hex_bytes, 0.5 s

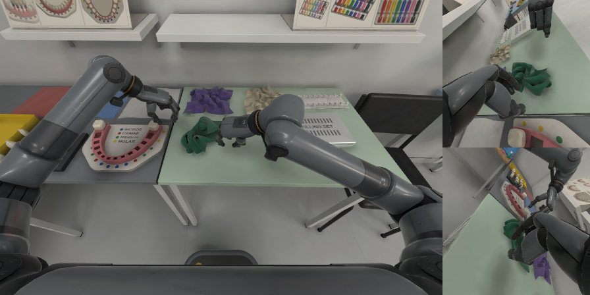R 26 415 342, -7 96 29, -96 -14 23, 11, tips 17 27 123, 25 66 125, 6 44 75, -13 40 67. L -201 404 445, 1 100 -1, -92 0 -40, 34, tips 17 -22 124, 26 -72 124, 6 -72 125, -13 -41 66. Base. Head 0 52. Camera 1301, 0 79 61, 100 0 0

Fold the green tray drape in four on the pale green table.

911ACD9517126FE5BDE418008008008008008008008008008008008006FC5B79627F87F9A44A35800800800800800800800800800800800800800800800800800
